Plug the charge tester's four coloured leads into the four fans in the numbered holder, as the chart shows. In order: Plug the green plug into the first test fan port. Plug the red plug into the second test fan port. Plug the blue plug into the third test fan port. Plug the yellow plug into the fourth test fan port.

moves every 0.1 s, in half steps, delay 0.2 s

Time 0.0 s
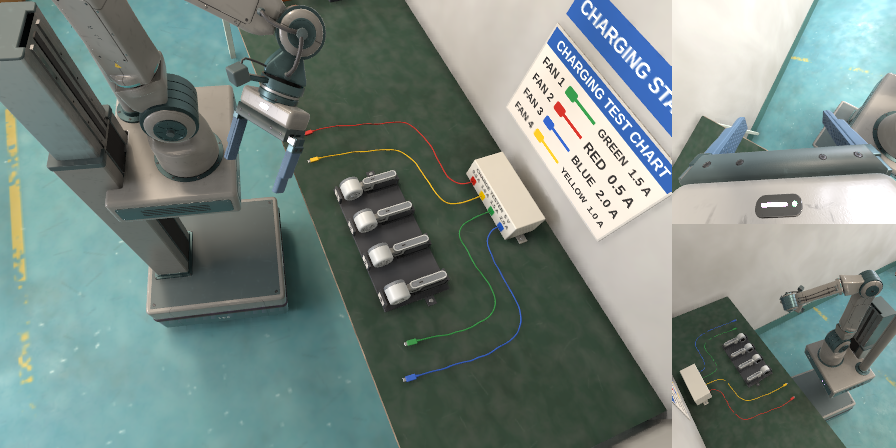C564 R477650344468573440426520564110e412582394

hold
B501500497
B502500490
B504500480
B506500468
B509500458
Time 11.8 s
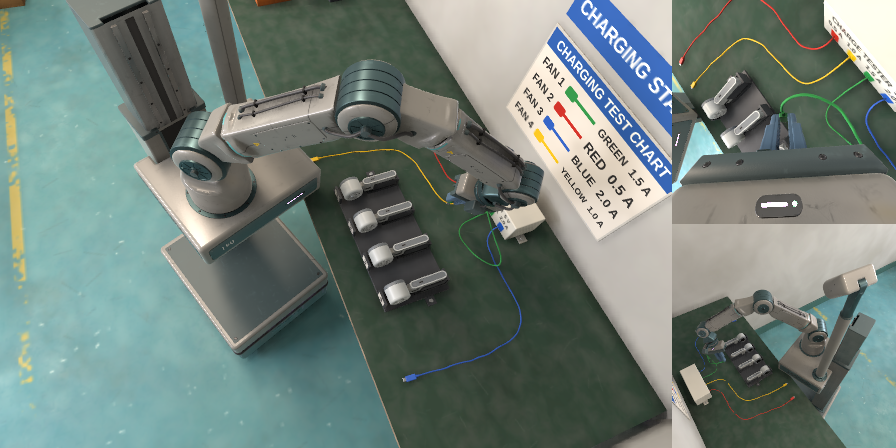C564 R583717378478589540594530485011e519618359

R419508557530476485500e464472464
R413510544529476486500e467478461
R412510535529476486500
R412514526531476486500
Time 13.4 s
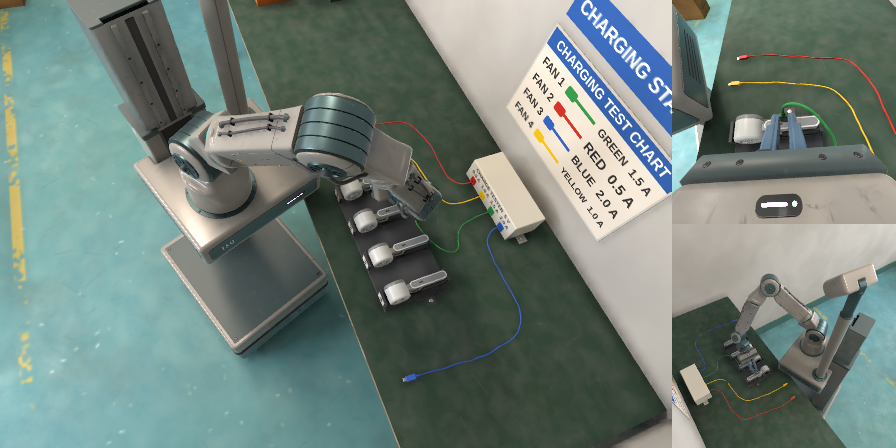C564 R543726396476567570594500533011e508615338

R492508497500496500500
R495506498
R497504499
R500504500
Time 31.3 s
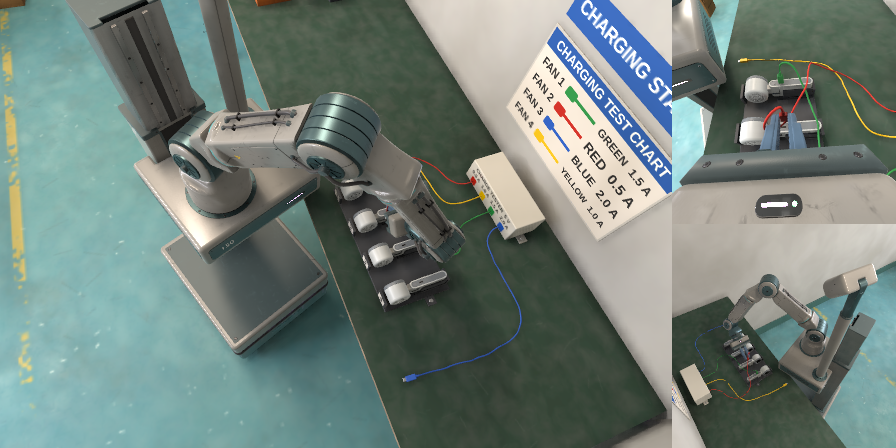C564 R550723372474566570594499535011e510616338

hold
R500500500
hold
hold
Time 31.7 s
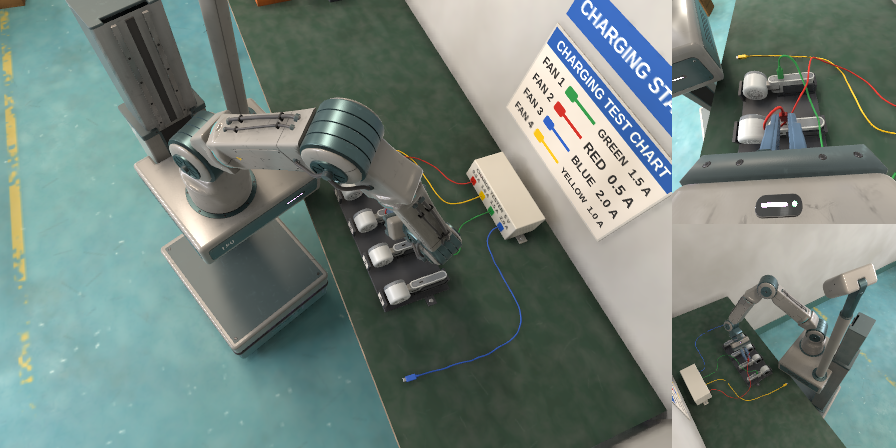C564 R550727372475567570594500534011e511617338

R509502500498502501500
R519504502496504502500
R516508501
R507508501
R500508500
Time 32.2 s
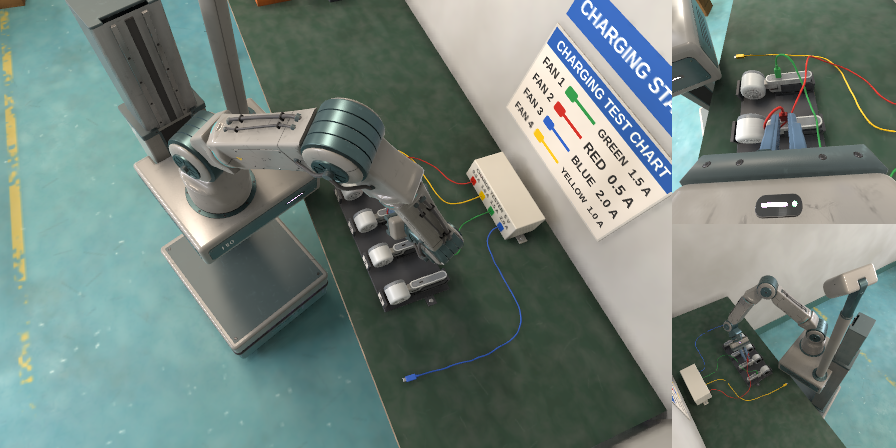C564 R551727372475567570594501533011e512618338

R498506501
R490504498498500501500
R481502494
R478502491
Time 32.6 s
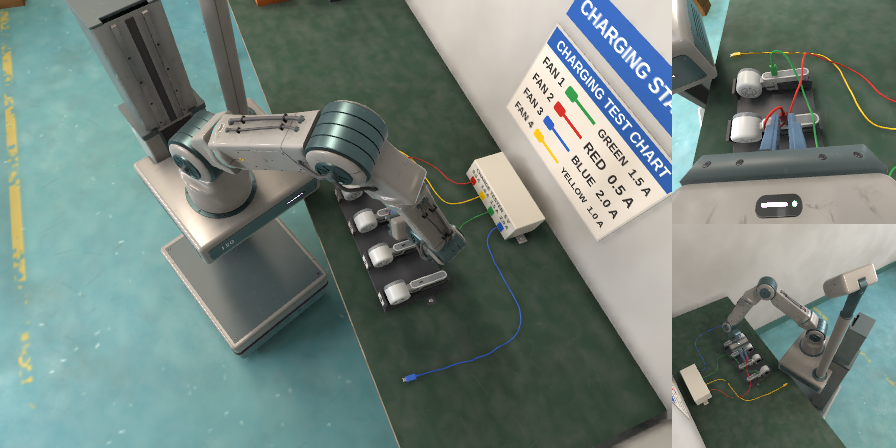C564 R552728372475567570594501533011e512619338

R478500491
hold
hold
R504498500
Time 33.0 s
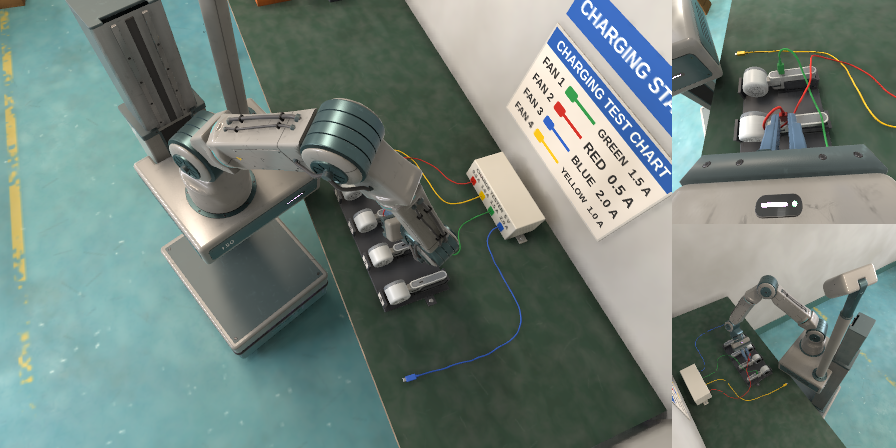C564 R548729371475568569595502533011e510617337

R508496503
R511490504
R510488506
R506490504
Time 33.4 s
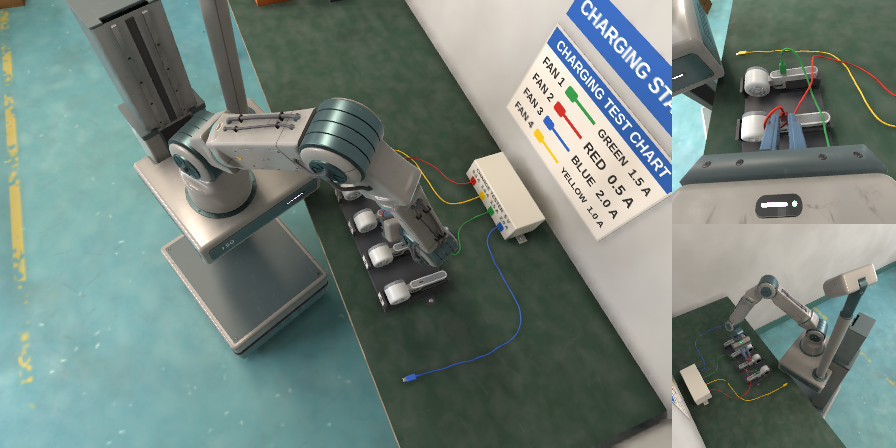C564 R548728371475568569594502533011e511618338

hold
hold
hold
R492502497502500499500
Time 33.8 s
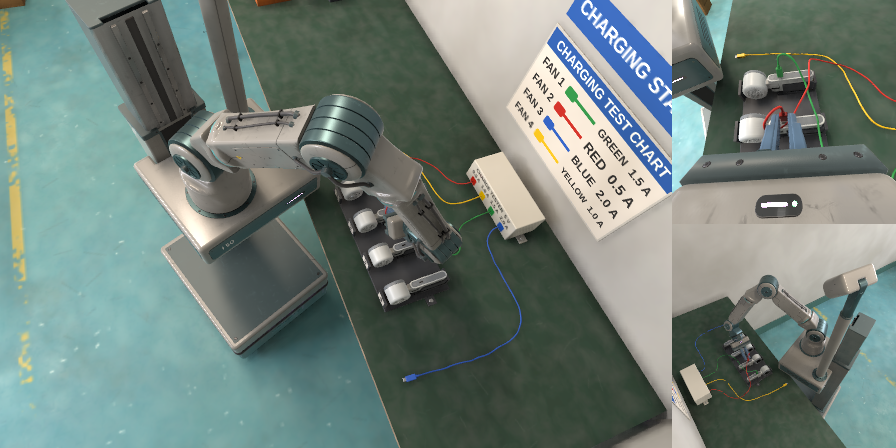C564 R550727372475568569594502533011e511617338

R486506494
R487508496502500499500
R495508498
R500508500
hold
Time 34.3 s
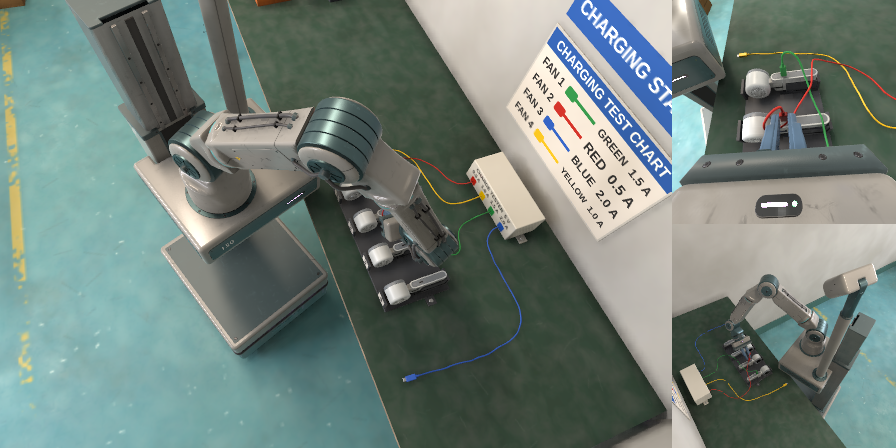C564 R548728371475567570595501533011e510617337

R507502501
R513500504
R517500507
R517500507
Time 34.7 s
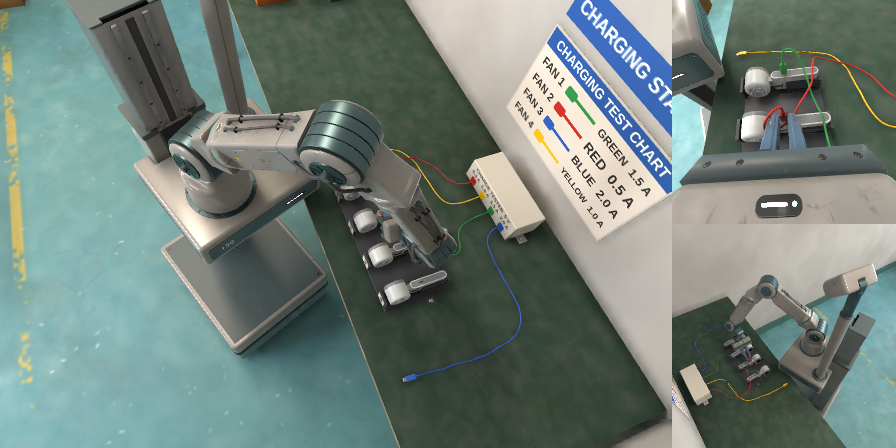C564 R548729371475567570594501533011e511618337

hold
hold
R495498498
R492496497
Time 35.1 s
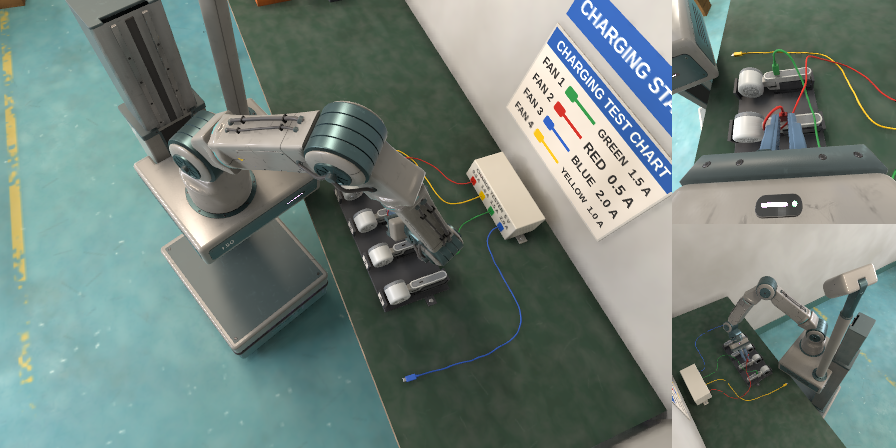C564 R551729372475567570594501533011e512619338

R492490497
R495488498
R497490499
hold
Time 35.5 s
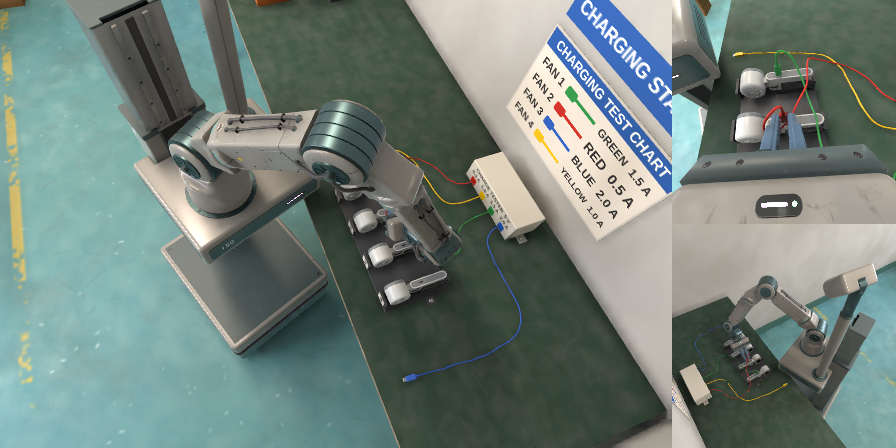C564 R550728372475567570595501533011e511618338

hold
hold
R500490504
R502478513
R503468523
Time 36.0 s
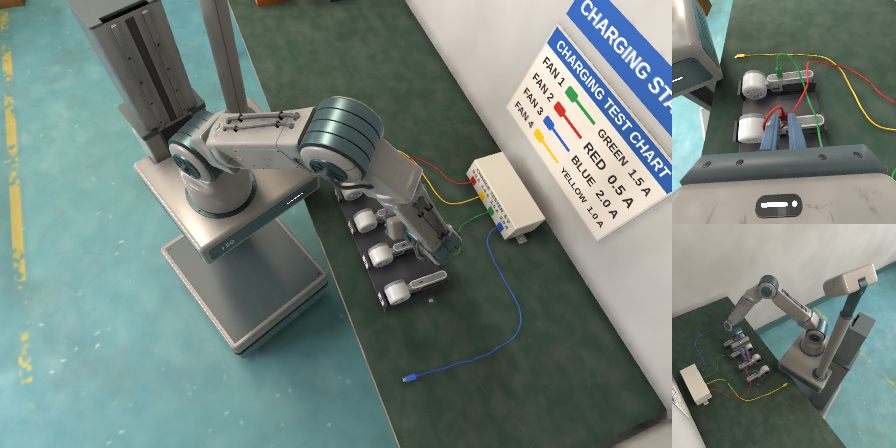C564 R550727372475567570594501533011e511617338

R504466530
R505470529
R503478523
R502488513
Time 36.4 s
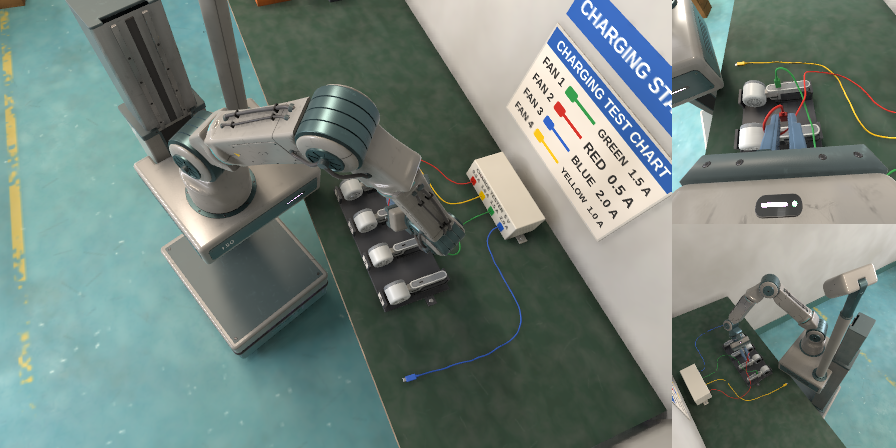C564 R550721376475567570594501533011e508613342

hold
R500498500
hold
hold
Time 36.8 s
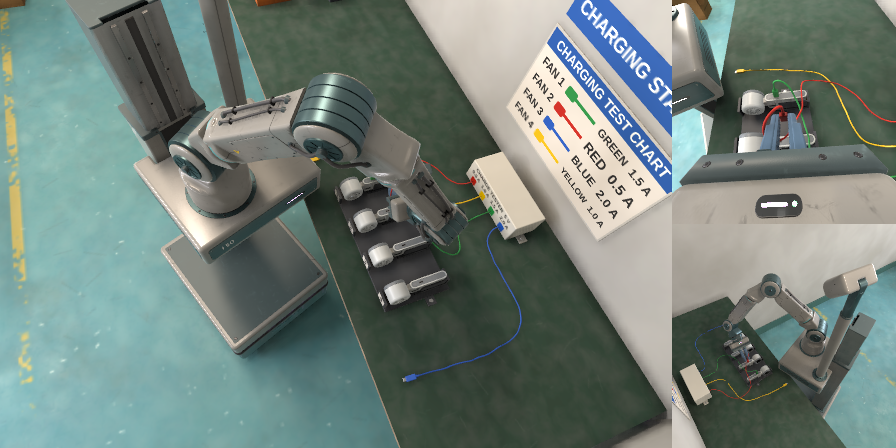C564 R551718379475567570594501533011e508612343

R497508486500498500500
R492518471
R490526454
R488528445
R487522444
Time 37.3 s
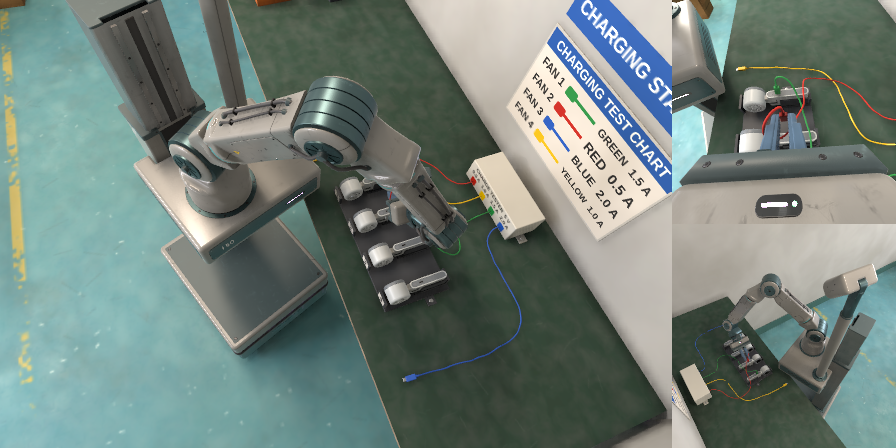C564 R550721375475567570594501534011e508614340

R487516448
R490508458
R495504471
R500498496
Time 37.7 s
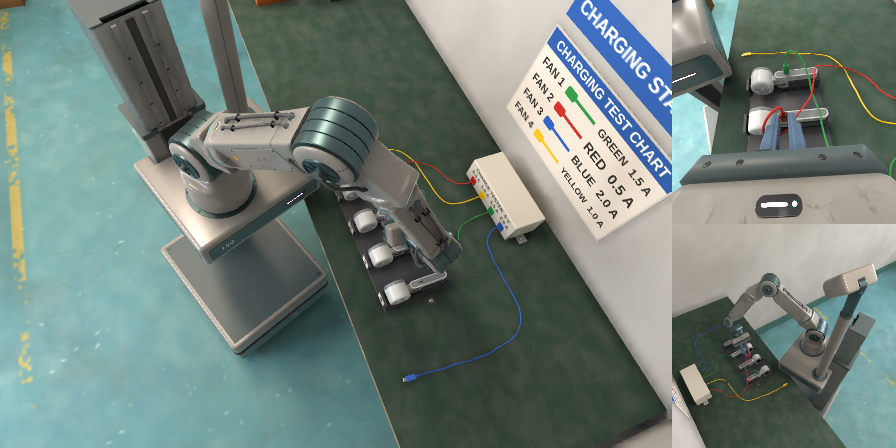C564 R548725364475567570594501534011e508616335

R505494518
R508490534
R511490539
R510496538
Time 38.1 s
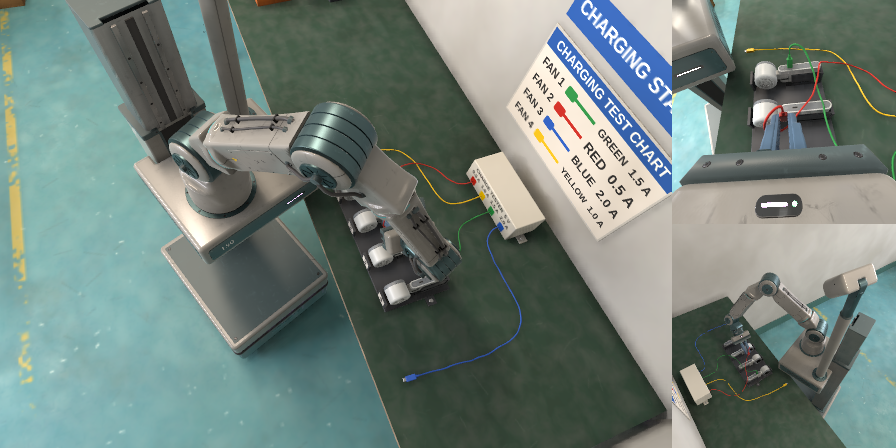C564 R548725363475567569594501534011e508616335

R509502531
R505510520
R503516510
R499516503
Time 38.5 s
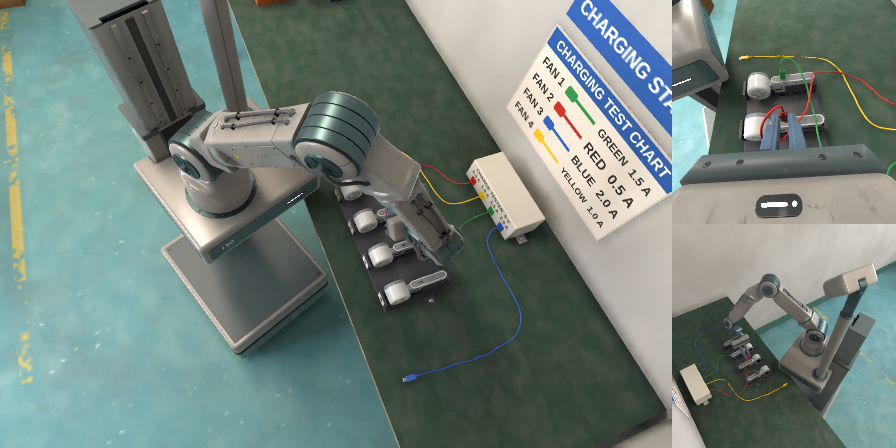C564 R550724371474567569594501534011e510616338

R498512501
hold
hold
hold
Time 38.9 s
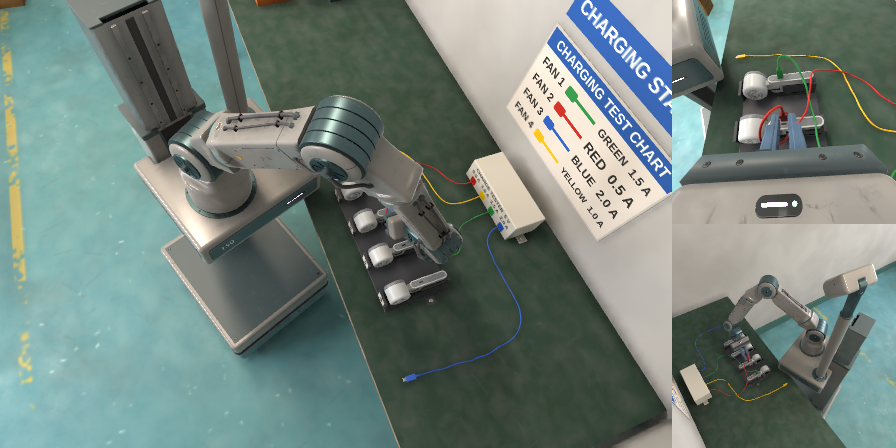C564 R550727372475567569594501534011e511617338

R499504498
R498510496
R498512496500502500500
R499508498
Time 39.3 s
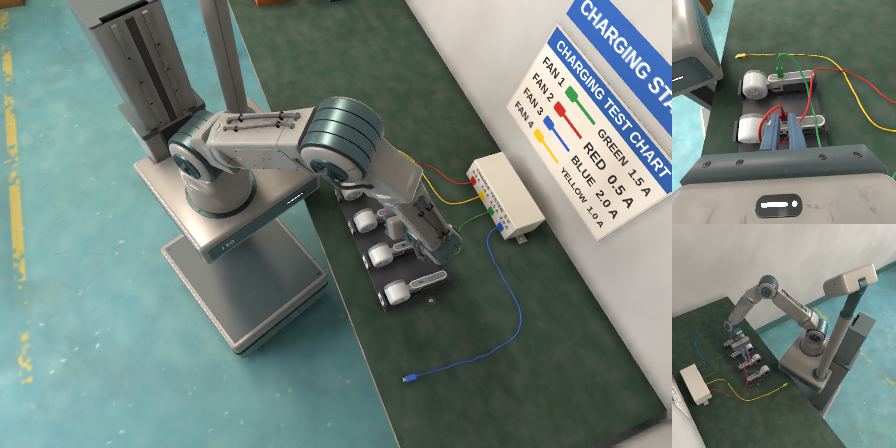C564 R550727372475567569594501534011e511617338

R500508500
R500510500
R500512500
R497514499
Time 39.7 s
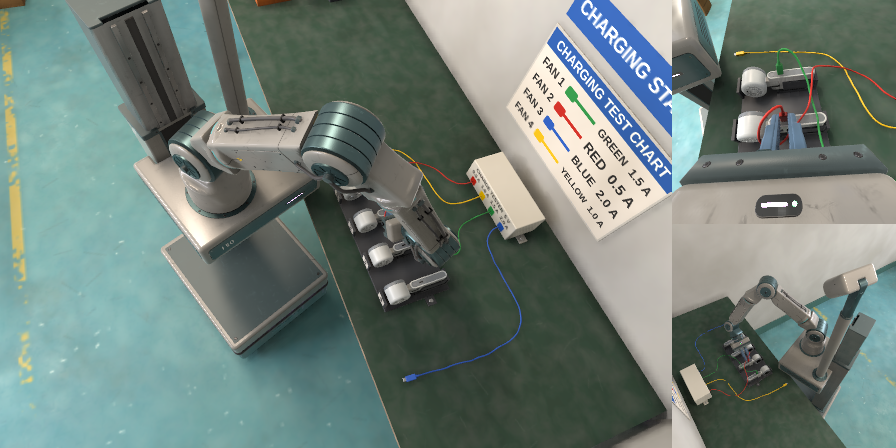C564 R549729371475567570594501533011e511619337

R500516500
R500518500
R500516500496500500500
hold
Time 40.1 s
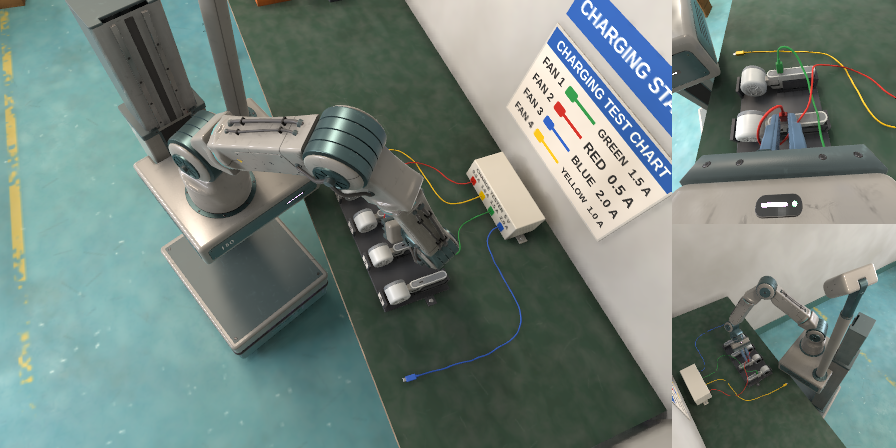C564 R549731371475566570594501533011e512620336

hold
R500504500
R500498500
R500496500
hold
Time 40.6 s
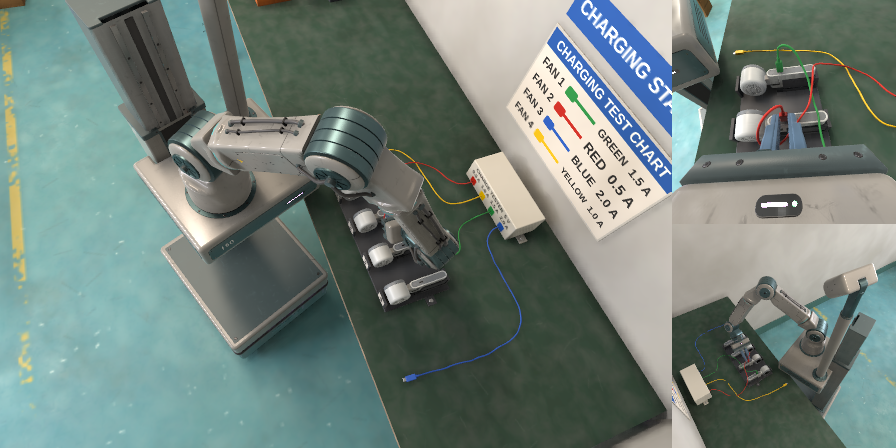C564 R549731371475567570594501533011e512620336

hold
hold
R500498500500500500513
hold
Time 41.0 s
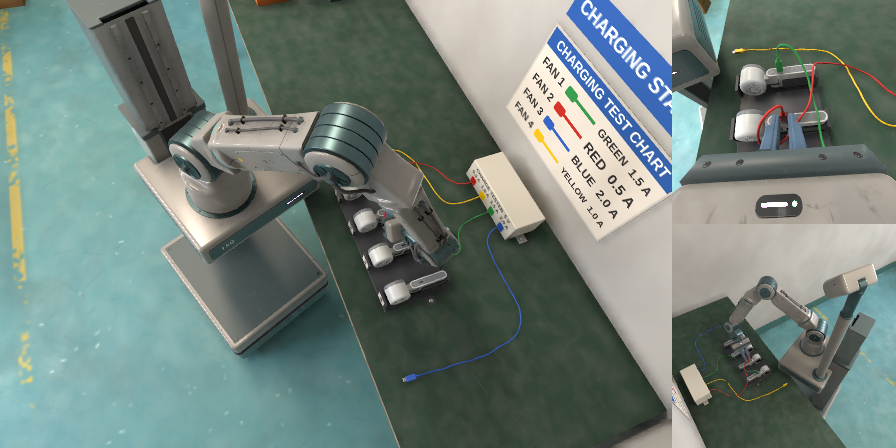C564 R549730371475568569594501533011e512619337

hold
hold
hold
hold
R504490489
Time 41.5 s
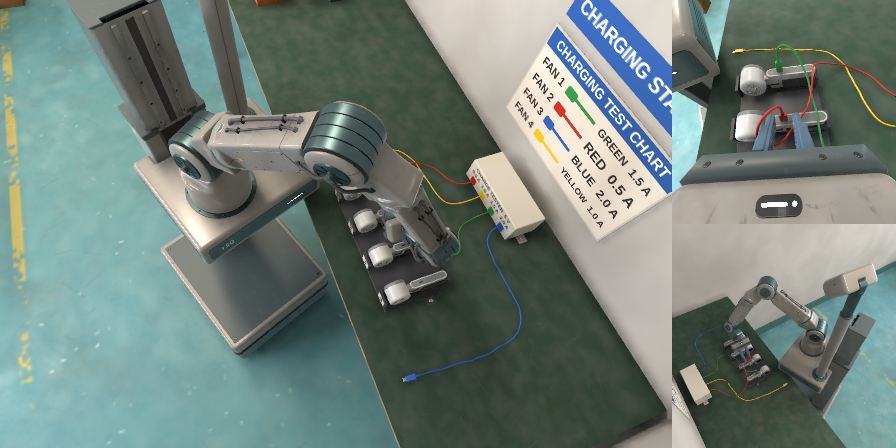C564 R550730371475568569594501533024e512619337

R507478474
R514462453
R517452436498502501500
R516458434488510506500
R512470440478518514500
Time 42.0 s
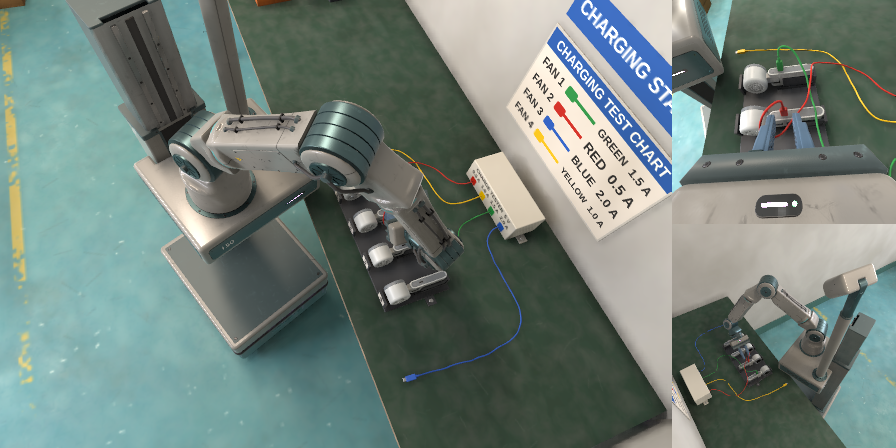C564 R551726367475568569595501533024e510618336

R508482445472522516500
R506488445471524514500
R505492444471524514500
R504496442471524514500
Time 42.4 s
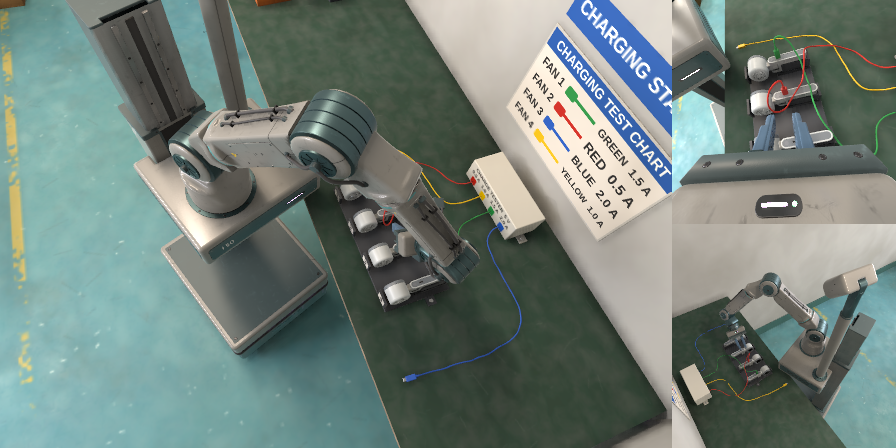C564 R554719354477575562597512522024e508614338

R502500438471524514500
R502500434470524515500
R502498434470522515500
R503500431471522514500
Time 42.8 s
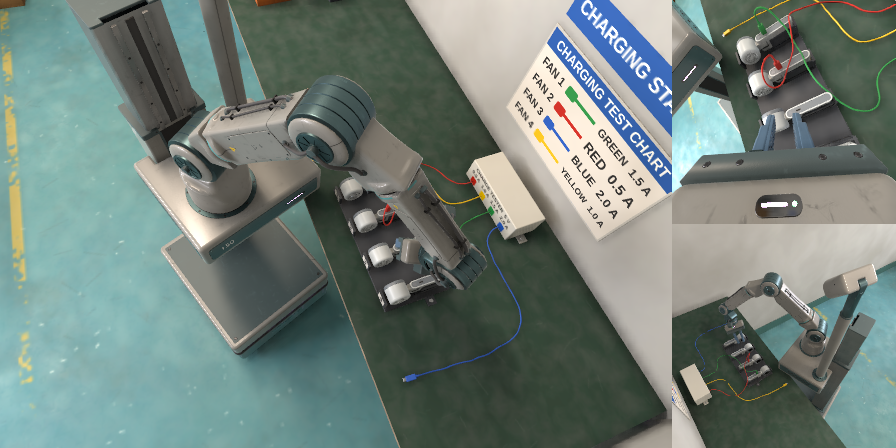C564 R555719340479585549597525499024e507611342

R502502429471524514500
R503502427471524514500
R504502428470524515500
R504502428470522515500
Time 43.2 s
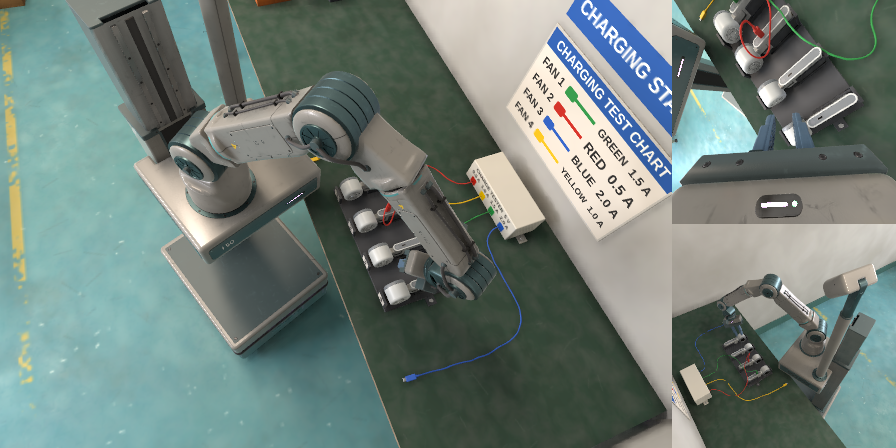C564 R555718326476591535592533477024e510613344

R502502428471522514500
R502504428471524514500
R503504427471524514500
R504506428470524515500
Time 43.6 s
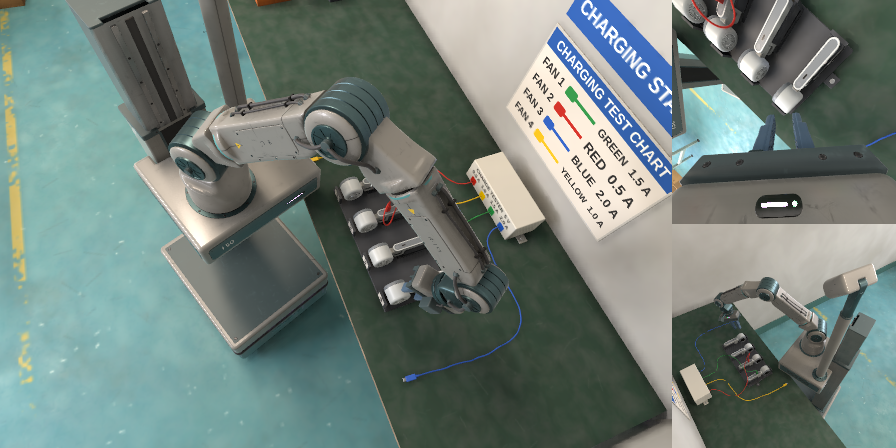C564 R556719311471594520582535456024e514617344

R502508429471522517500
R502510432471522514500
R502512434471522514500
R502512438470524515500
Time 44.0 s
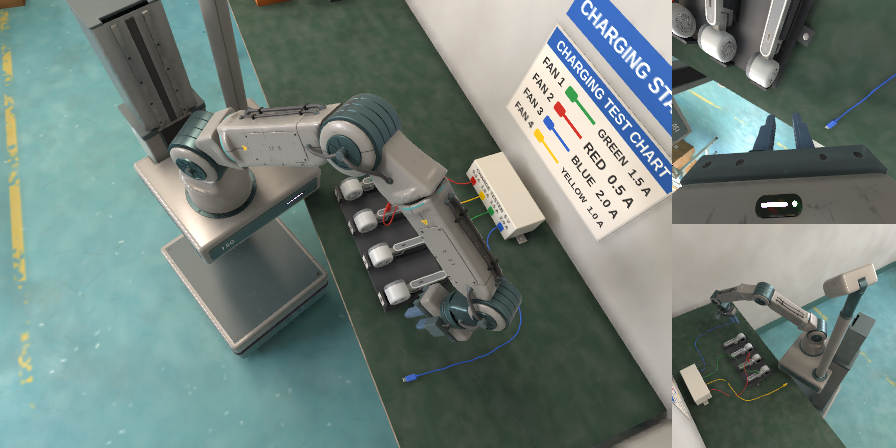C564 R557720299464593508571533438024e519623344

R504516442470524515500
R503520445471524514500
R502524450471522514500
R502528454470522515500
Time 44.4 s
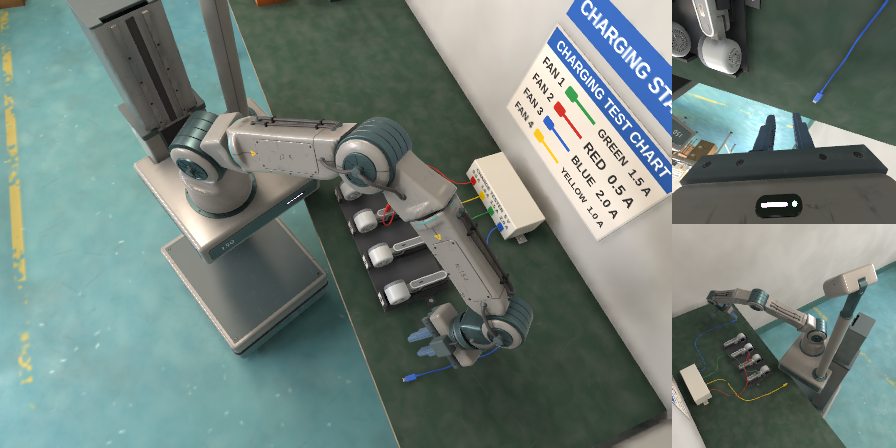C564 R558723286455589497556525421024e525634343

R502530463470522515500
R501532470471524514500
R501532479475520513500
R500528487479516511500
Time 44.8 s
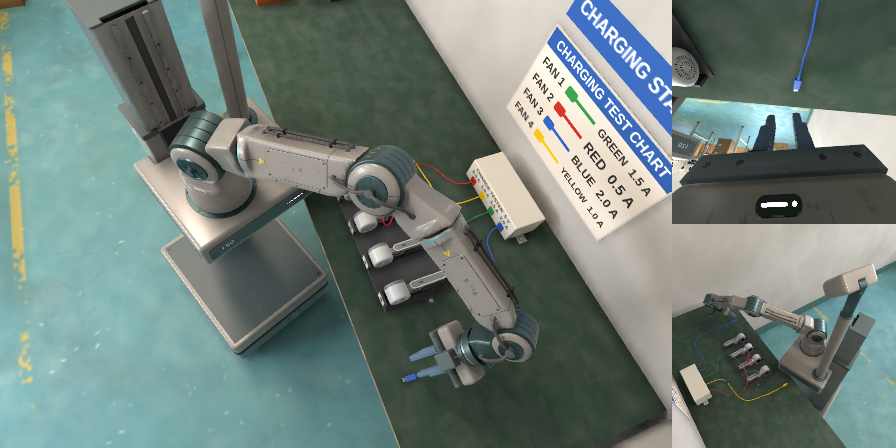C564 R558728277445582487540513409024e530648340

R499522494484512508500
R499516498489508505500
R500508500
hold
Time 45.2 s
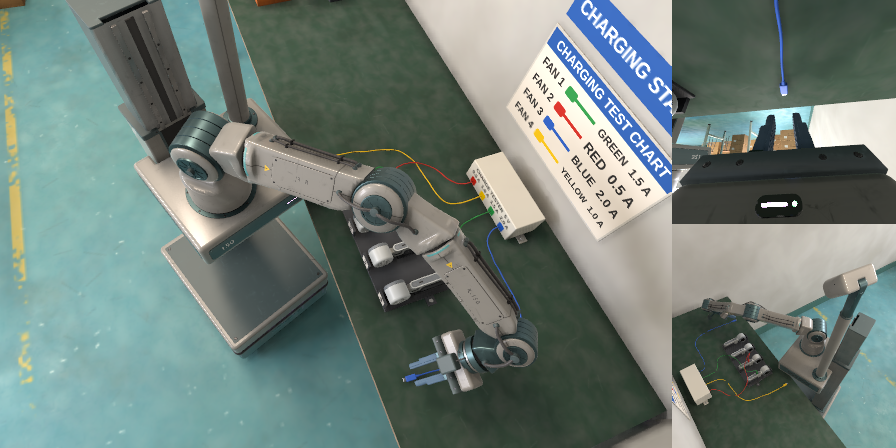C564 R558734273436575483527501404024e533662339

hold
hold
R502510499501500497500
R504520498
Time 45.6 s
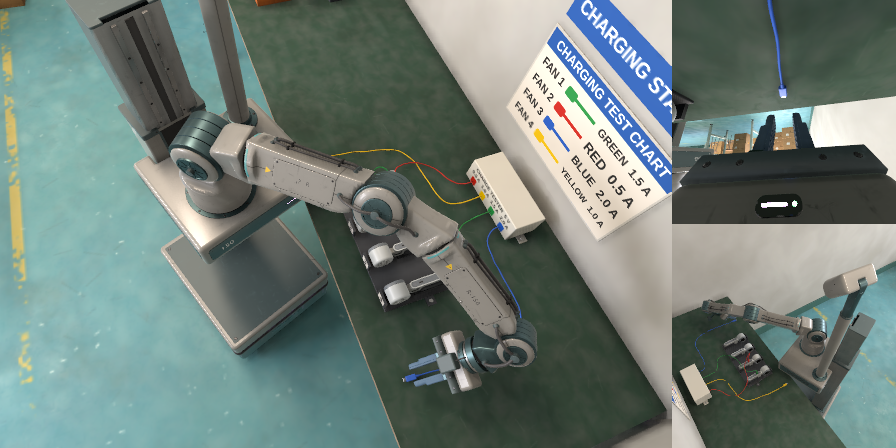C564 R558735273436574482526500404024e533662338

R504532500502500495500
R506538499503498492500
R503536501
R502530499
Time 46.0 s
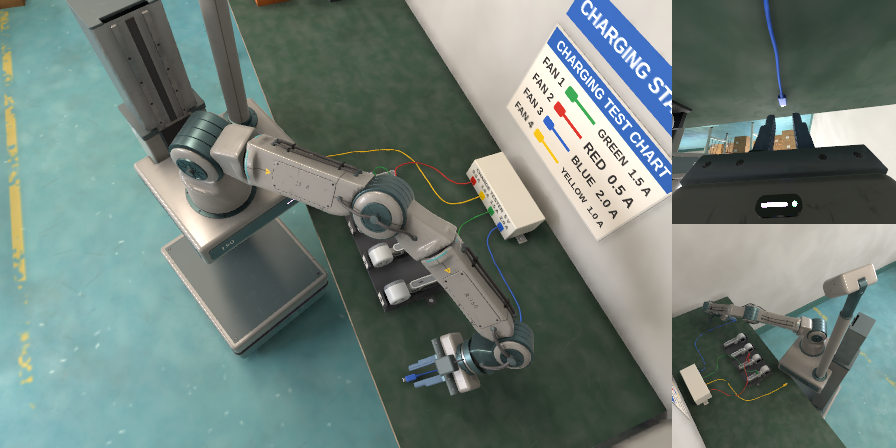C564 R559740273438576483526500404024e533664338

R502522499
R500514500
hold
hold
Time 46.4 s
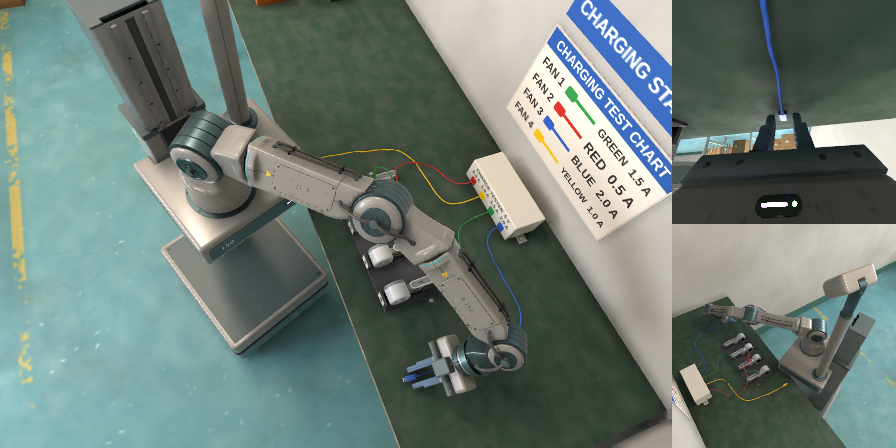C564 R559745273439578483527500404024e533668337

hold
R500500500500500500476
hold
hold
hold
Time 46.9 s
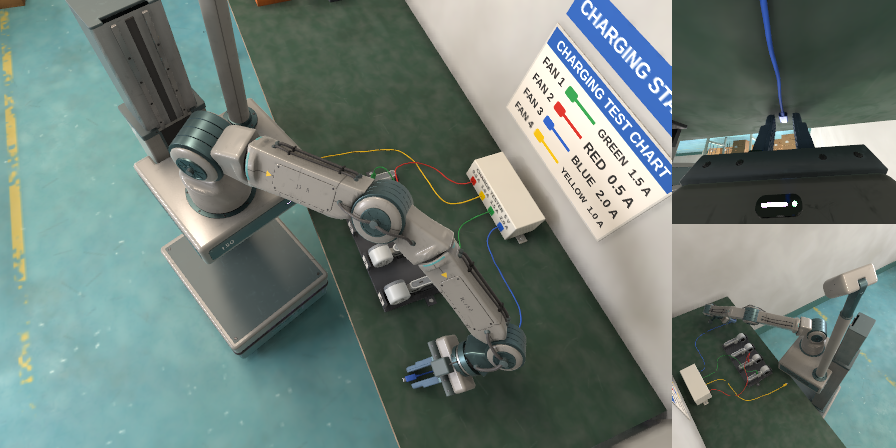C564 R559746273439578483527500404012e533668337

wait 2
R502486504502498499500
R507470510505496497500
R518456522512490494500
R527454536520484490500
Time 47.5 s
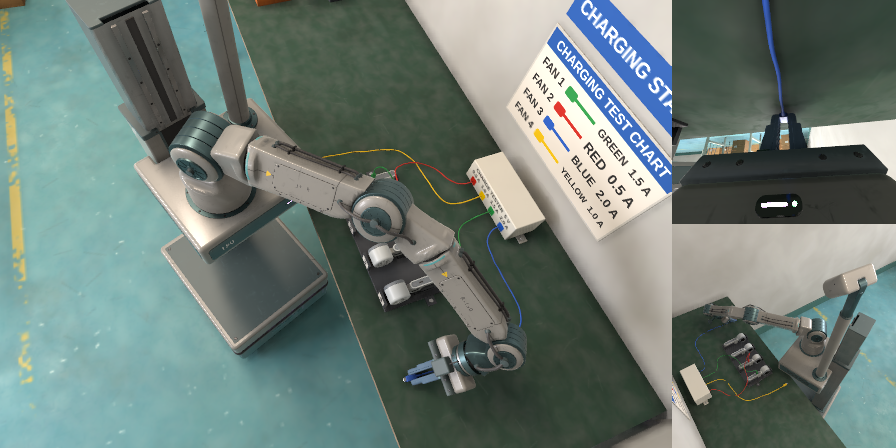C564 R559744274440578483528501404011e533667337

R536454549525480487500
R543454559529478486500
R549458567530476485500
R552462572530476485500
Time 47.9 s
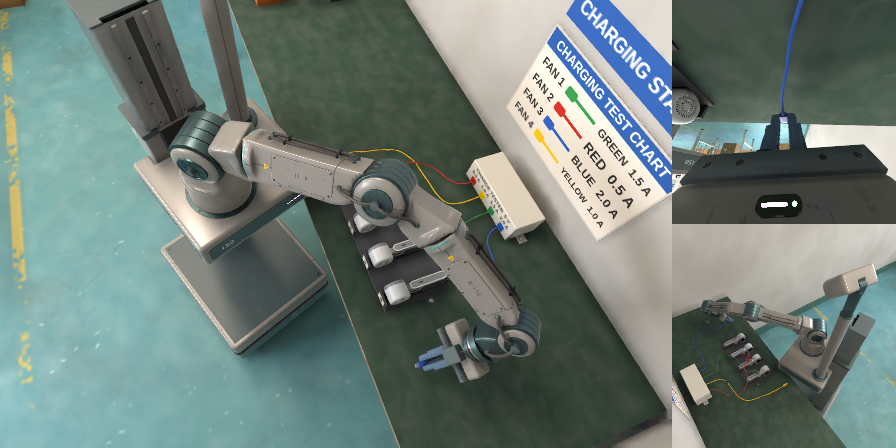C564 R565735282447584488539511409011e532656341

R554466576530476485500
R554468576530476485500
R554470576530476485500
R554472576530478485500
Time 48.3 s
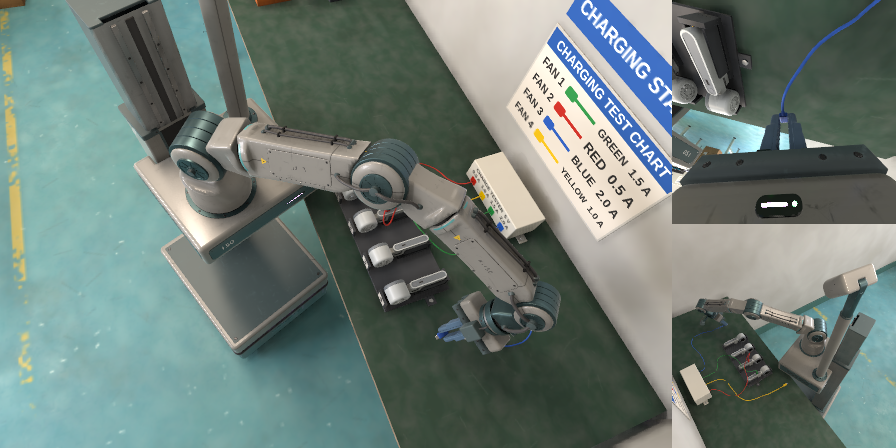C564 R576727296458591498556525421011e531647344

R550474578530478485500
R550478578530476485500
R546478578530476485500
R542482575530476485500
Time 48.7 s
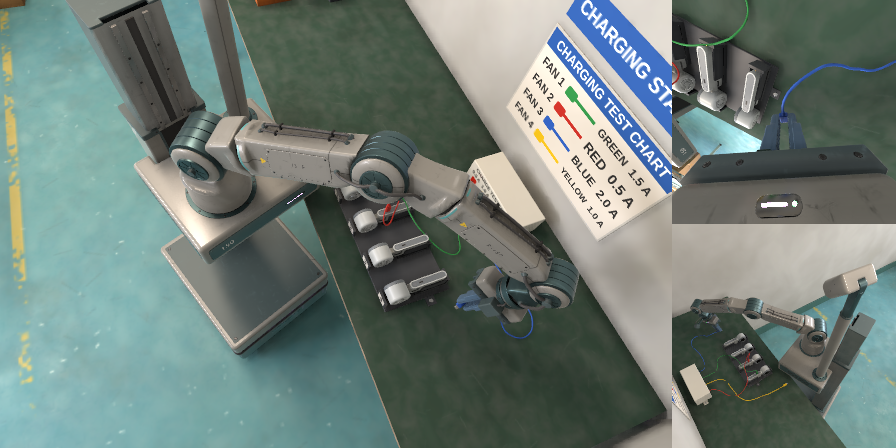C564 R588721314468594513573533440011e531644346

R537484573530476485500
R532488571530476485500
R521492568530476485500
R507494563530476485500
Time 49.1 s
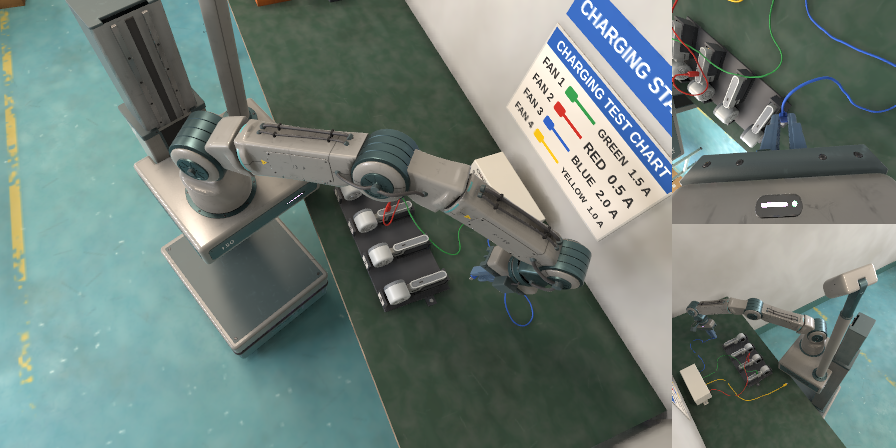C564 R595718328474593525584535459011e531645346

R491496558530478485500
R475500553529478486500
R459504543530476485500
R444504535530476485500
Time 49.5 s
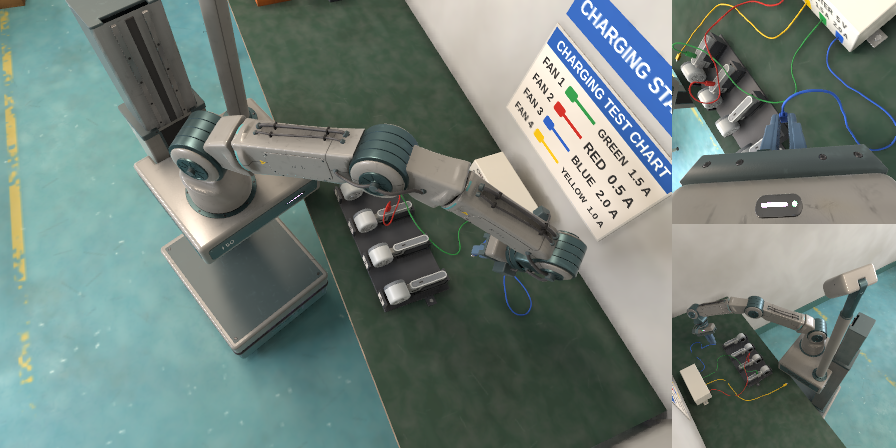C564 R595717342478588542593531483011e529639346

R432506525530476485500
R424508518529476486500
R421510513529476486500
R421512508530476485500
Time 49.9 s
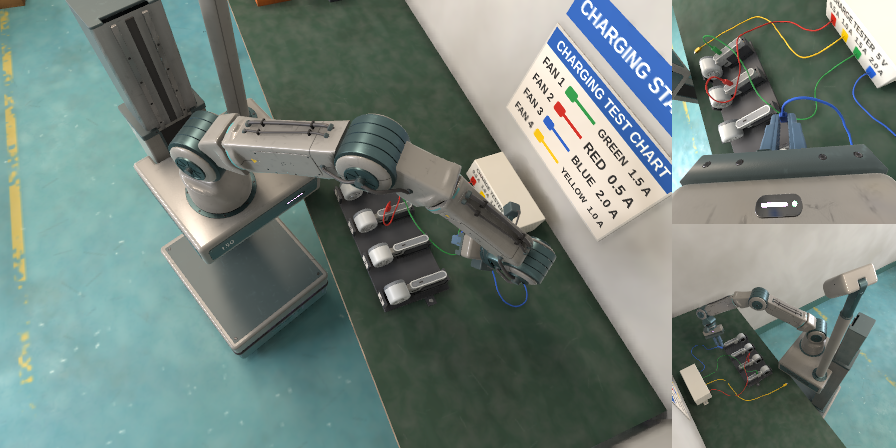C564 R584718347479581554597523503011e523631343

R423514507530476485500
R426518504529476487500
R438518502526478489500
R453520499522482491500
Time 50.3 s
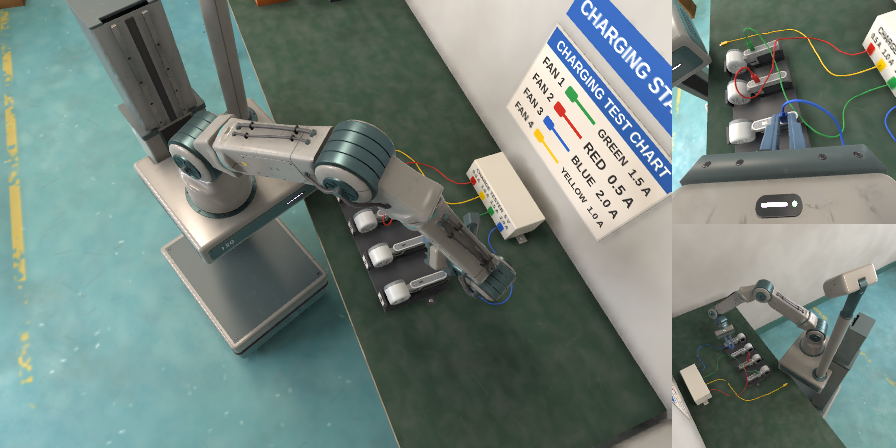C564 R568721349477571566597510523011e516626335

R465522497514488493500
R477522498507494496500
R487514497
hold
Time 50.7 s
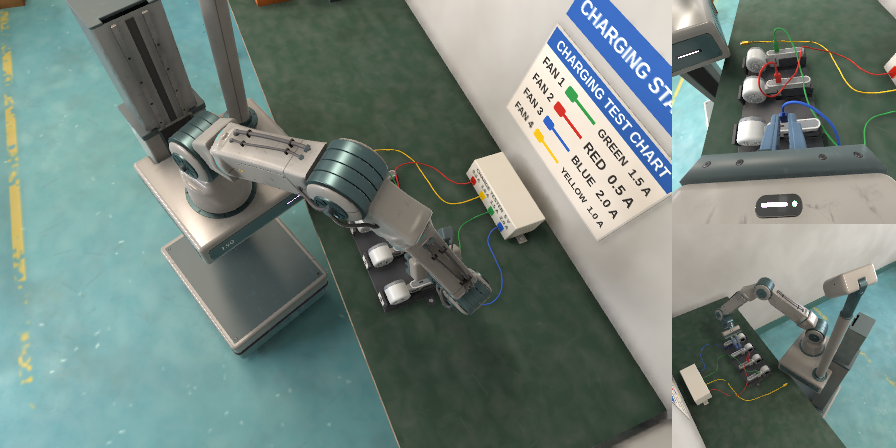C564 R559725349474563573594500534011e513628329

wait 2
R499504498500498500500
R501510497
R501512497497498499500
R500510500
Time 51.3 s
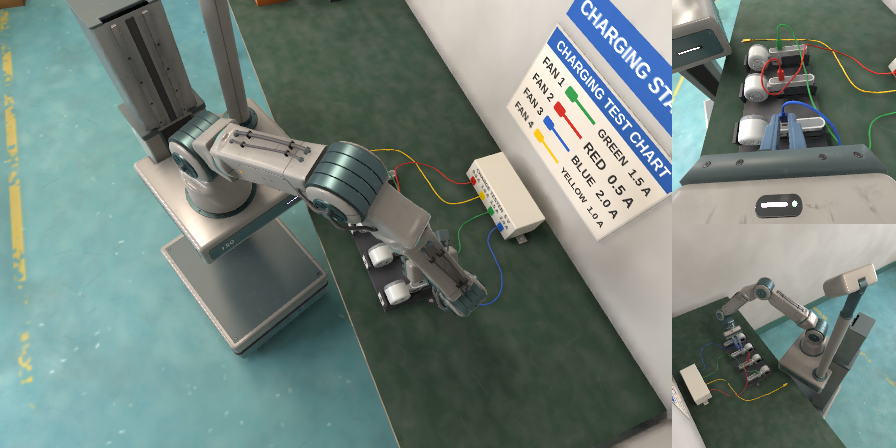C564 R558727348473563573594500535011e514629328

R500508500
R500510500
R500512500
R499514498500500500500
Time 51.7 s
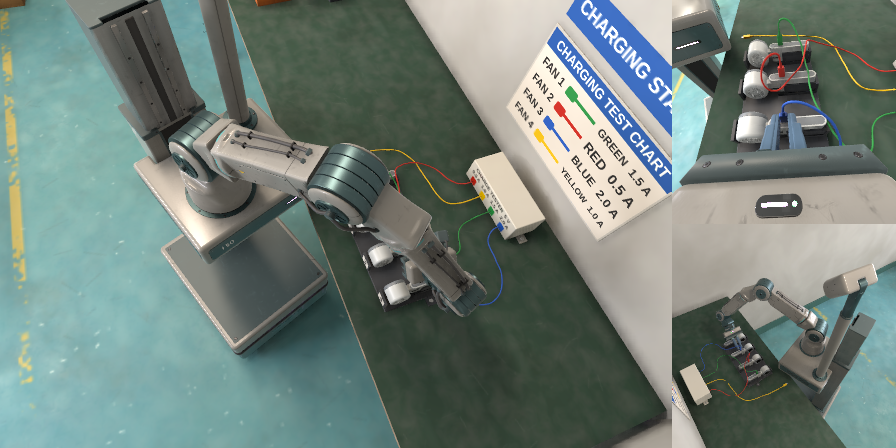C564 R558729348473564572593500535011e514630328

R499516498
R500518500
hold
hold
